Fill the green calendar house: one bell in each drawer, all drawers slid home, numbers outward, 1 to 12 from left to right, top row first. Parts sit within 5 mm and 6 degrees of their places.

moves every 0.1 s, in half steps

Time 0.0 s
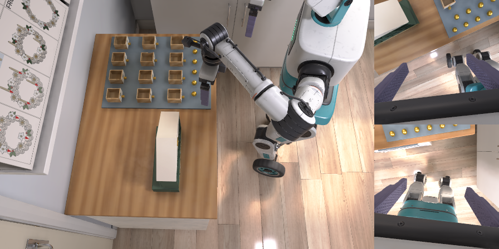C567 R555741456500600500531500595128e582685525 L513740385500600500531500595128e562684328

hold
B500500503
B500500509
B500500519
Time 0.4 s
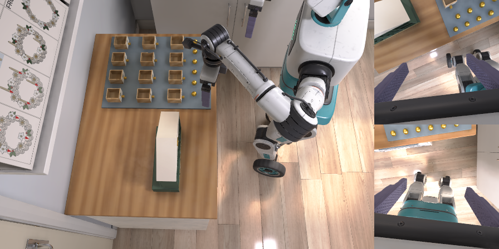C567 R555741455500600500529500596128e581685524 L514740383500600500529500596128e563684328

B500500529
L501500498 B500500538
B500500546
R501500498 L501500498 B500500553
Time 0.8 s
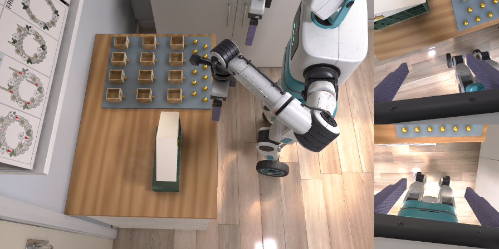C567 R552741445500600500517500599128e571685519 L521740369500600500517500599128e575684321

B500500560
B500500566
B500500571
L502500499 B500500574
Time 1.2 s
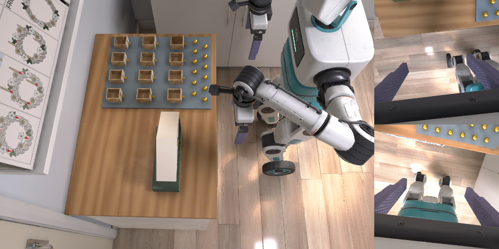C567 R551741431500600500499500600128e554685505 L534740351500600500499500600128e598684312

B500500577
B500500579
B500500580
B500500579
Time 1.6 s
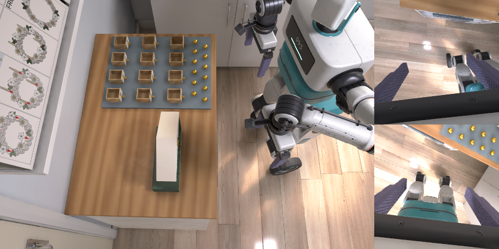C567 R553741413500600500475500597128e538685486 L556740331500600500475500597128e628684309

B500500576
R500500500 B500500573
B500500569
B500500564
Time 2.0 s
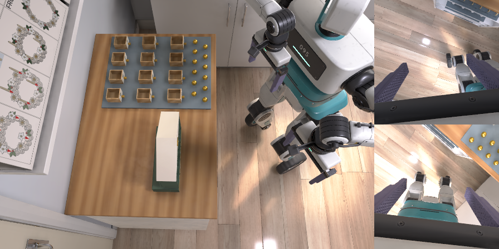C567 R560741395500600500451500587128e528685464 L584740316500600500451500587128e655684312

B500500558
B500500551
L498500501 B500500543
B500500534
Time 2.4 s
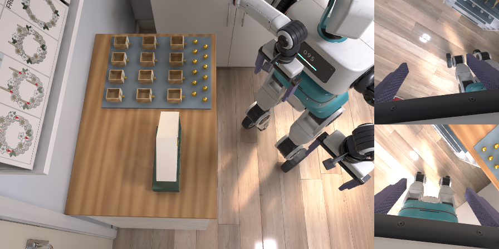C567 R566741385500600500439500579128e524685448 L601740311500600500439500579128e674684318

B500500525
B500500516
R498500501 L498500499 B501500507
B508500501
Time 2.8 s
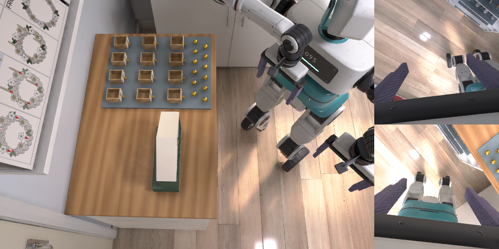C567 R568740383500600500436500577128e523685442 L606740310500600500436500577128e679684321

B521500500
B537500500
B548500500
B553500500
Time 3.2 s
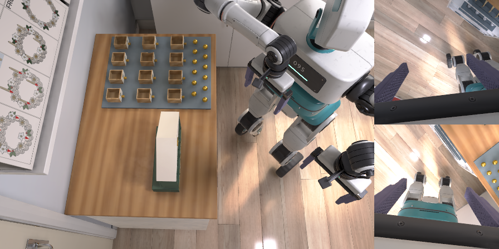C567 R554741372500600500436500577128e512685433 L592741298500600500436500577128e668684311

B552500501
B545500501
B532500500
B516500500
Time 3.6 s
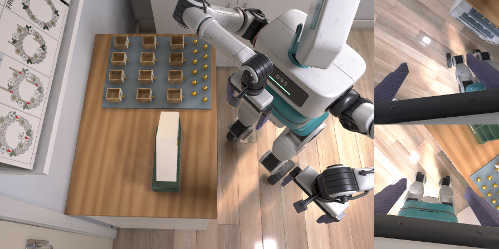C567 R540741360500600500436500577128e497685420 L578741287500600500436500576128e653684299

hold
hold
hold
hold
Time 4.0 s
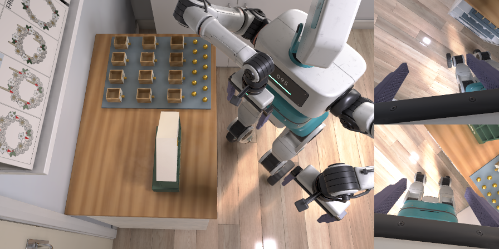C567 R541741361500600500436500577128e496685420 L579740287500600500436500576128e653684298

hold
hold
R499500502500502500460
R493506510500506500460
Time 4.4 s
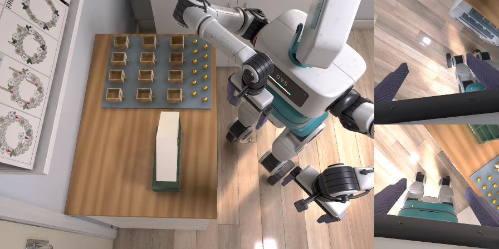C567 R541741361500600500437500577127e496685420 L579740287500600500436500576128e652684298

R485512521499514498460
R477518535499522498460
R469524547499530498460
R465528552499534496460
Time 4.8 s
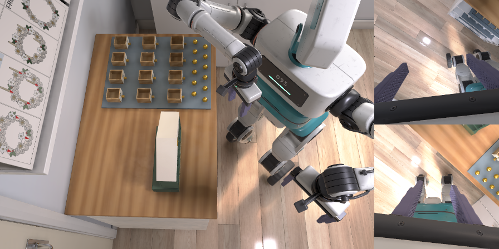C567 R535745369502600498452502588049e491688429 L579740287500600500436500576128e652684298

R465528552499534496480e474516574
R464528552499534496500e479516575
R465528554499534496500
R465528554499534496500
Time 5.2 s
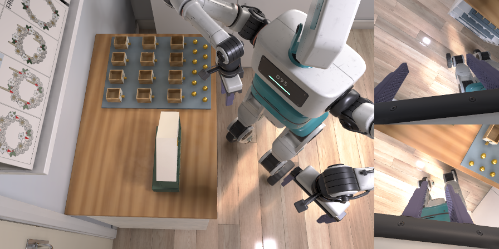C567 R528751379504600496474505596040e486692445 L579740287500600500436500576128e652684298

R464528552499534498500
R464528552499534498500
R464528552499536496500
R463528554499536496500e504534578
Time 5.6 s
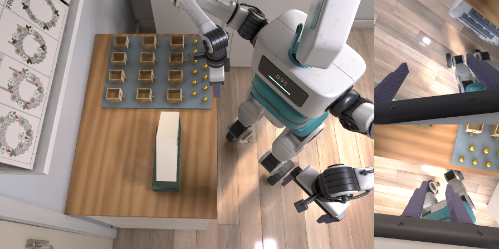C567 R519758393507600493505507600040e483700463 L579740287500600500436500576128e652684298

R464528552499534498500
R466526550499534498500
R466528550501534496500
R469528549499534496500
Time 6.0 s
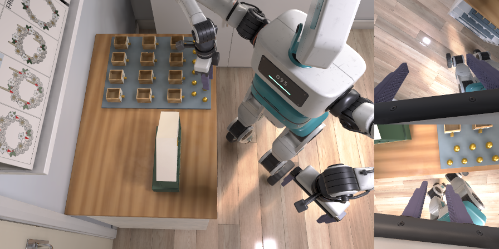C567 R512764402507599490528507596040e486710480 L579740287500600500436500576128e652684298

R473526548499534498500
R475526547499534498500
R476526545501534496500
R479526544501534496500
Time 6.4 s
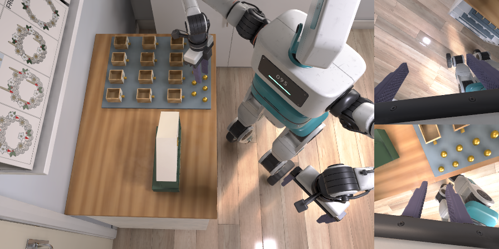C567 R506770414507599487555507583040e492722494 L579740287500600500436500576128e652684298

R481526542499534498500
R481528549499536498500
R479534554499538496500
R480540561499536496500
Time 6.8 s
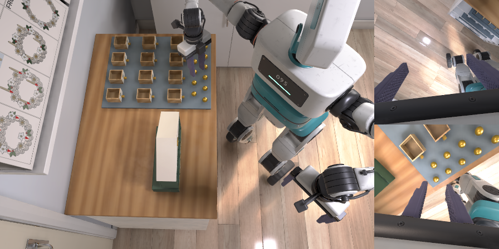C567 R501777425506598483576506565040e502734506 L579740287500600500436500576128e652684298

R482542566499534498500e579572551
R486544569499534498500e587572543
R489544566499534498500e592556536
R494544563501534496500e594530535
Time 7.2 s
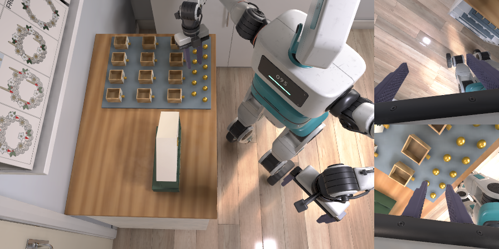C567 R499787440504598480590505542040e522749516 L579740287500600500436500576128e652684298

R496542561501536496500e597510531
R499542560501536498500e597508523
R499540558499534498500e593504516
R502536551499534496500e580492512
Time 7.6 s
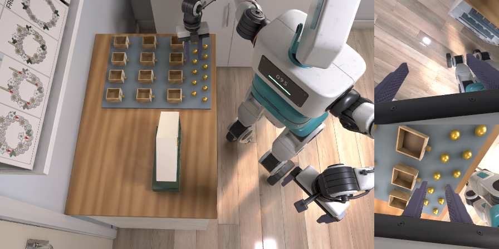C567 R498796453502598478599502516040e543751521 L579740287500600500436500576128e652684298

R502532542499534496500
R503532539501528498500
R502534534501520498500
R503536526500512500500
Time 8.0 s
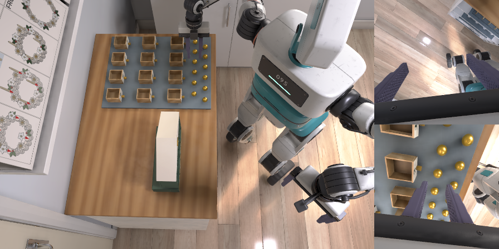C567 R499804461500597478600500497040e557750522 L579740287500600500436500576128e652684298

R501534517500504500500
R500520508
hold
hold
hold
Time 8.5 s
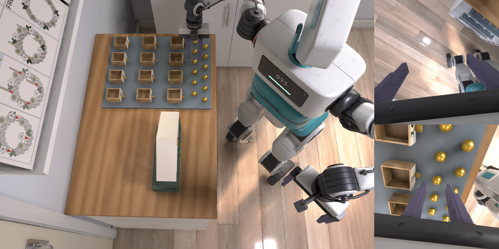C567 R499808463499597478600500497040e560751521 L579740287500600500436500576128e652684298

R501510498
R502524499e504492501
R501534498e501480504
R500536500e496472505
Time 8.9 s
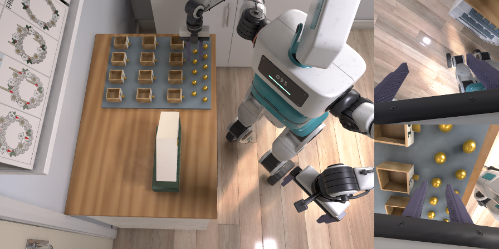C567 R499812462500597478600500497040e560748522 L579740287500600500436500576128e652683298

R500530500e498470508
R500522500e498478506
R500512500
R500504500
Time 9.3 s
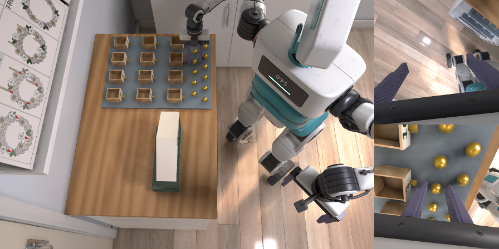C567 R499817462500597478600500497040e559744523 L579741287500600500436500576128e652684298

hold
R500500500500500500460
hold
hold
hold
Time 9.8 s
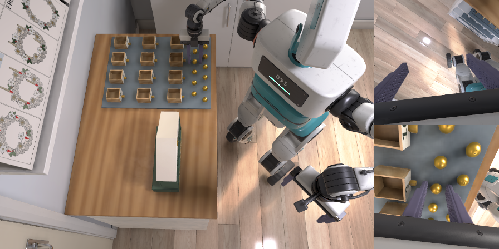C567 R499817462500597478600500497030e559744523 L579740287500600500436500576128e652684298

hold
hold
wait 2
R500480500e501478504
R500458500e497468503
